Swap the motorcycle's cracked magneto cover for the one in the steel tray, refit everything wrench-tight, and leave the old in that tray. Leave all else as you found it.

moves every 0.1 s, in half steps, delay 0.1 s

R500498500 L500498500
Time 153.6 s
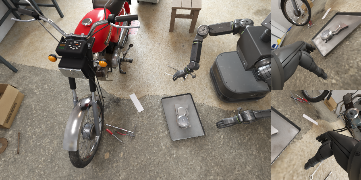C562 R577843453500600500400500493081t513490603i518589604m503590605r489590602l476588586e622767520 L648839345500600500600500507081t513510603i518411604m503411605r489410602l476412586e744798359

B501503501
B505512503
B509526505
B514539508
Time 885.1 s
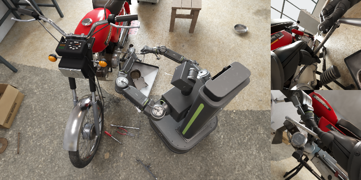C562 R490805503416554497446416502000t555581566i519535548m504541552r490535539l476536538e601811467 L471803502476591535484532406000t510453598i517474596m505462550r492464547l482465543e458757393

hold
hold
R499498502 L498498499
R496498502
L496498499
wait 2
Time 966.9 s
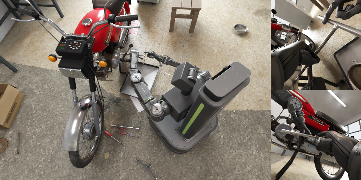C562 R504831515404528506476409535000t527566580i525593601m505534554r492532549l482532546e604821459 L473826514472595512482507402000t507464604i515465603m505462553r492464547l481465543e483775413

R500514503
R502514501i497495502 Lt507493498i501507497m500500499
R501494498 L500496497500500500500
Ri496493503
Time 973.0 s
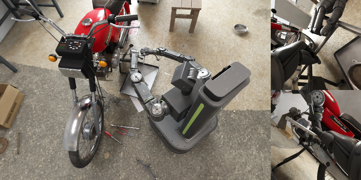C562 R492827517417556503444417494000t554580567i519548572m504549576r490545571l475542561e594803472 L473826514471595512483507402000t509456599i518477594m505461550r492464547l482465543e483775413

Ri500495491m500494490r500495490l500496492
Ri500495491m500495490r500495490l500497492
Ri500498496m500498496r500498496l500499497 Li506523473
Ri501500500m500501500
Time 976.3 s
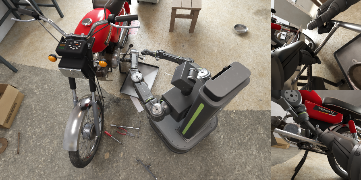C562 R490827514412542479453422542000t548583566i518536561m503537556r490536549l475538545e592807469 L472827515471595511483507402000t509456600i518478594m505461551r492464547l482465543e485776414

R499492483433492516500 L497480500
R500486484432492517500 L497478500
R502486486429492517500l500501499 L499474502t510465472i506523474
R501488487429494517500i500501496m503508490 L497472503
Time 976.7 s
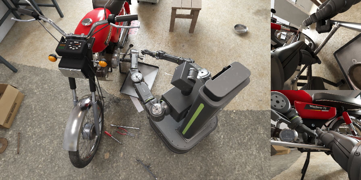C562 R490825514410532470456432559000t546584566i519540554m501534560r488533551l475538545e593808469 L472827515471595512483507402000t510455599i518476596m505461550r492464547l482465543e484776414

R499492489426496518500i500501497 L497472503
R499496489425496519500i500501497 L497472503
R499502486422496519500i500501497r502507493l500501498 L499470502i506521477
R499506486428496519500i500501497m505510486r502508493 L499470502
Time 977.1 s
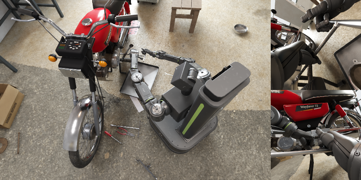C562 R491822514409520463458446573000t546584566i519541551m499531563r487530551l475538546e595808469 L472827515471595513482507402000t510456599i518478594m505462550r492464547l482465543e485776414

R498508485439496518500i500501497r503508493
R498508485i501501497r503509493
Rr504509493
R498508485460498513500r504509493 L500466503
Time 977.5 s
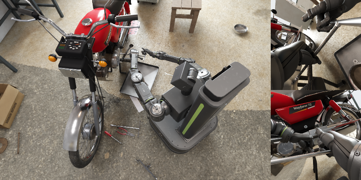C562 R491821514409512460459456580000t546584566i519540548m501533565r485528546l475537545e595808469 L472827515471595513482508402000t510457599i518478595m505462550r492464547l482465543e485776414

Ri500502498m501501496
Rm500501496
hold
Rm500502496 Lt510463471i505519478
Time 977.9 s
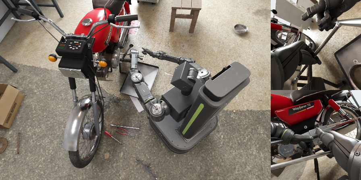C562 R491821514409510459459458581000t546584566i520539547m504539549r485528545l475536545e595808469 L472827515471595513482508402000t510457600i518479594m505462550r492464547l482465543e484776413

Rm500502496
R495510485464500511500
R496510486455500511500m500502497 L501466498
R496510486448500513500m500502497 L503466497
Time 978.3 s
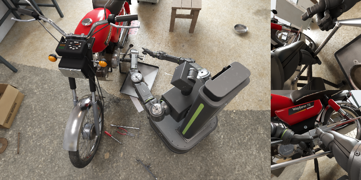C562 R491821514409510459459458581000t546584566i519539547m504539547r485528545l475536545e595808469 L472827515471595514482509402000t510457600i518479594m505462550r492464547l482465543e484776413

R496510486440500514500 L501464496
R498510487436500516500
R498508487435500517500
R499508489436498518500
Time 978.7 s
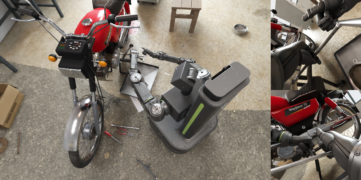C562 R491821514409505460460466585000t546584566i519539547m504538545r485526546l474536545e596809469 L472828515471595513482508402000t510457600i518478594m505461551r492464547l482465543e483776413

R499508489442498518500
hold
hold
R498508487
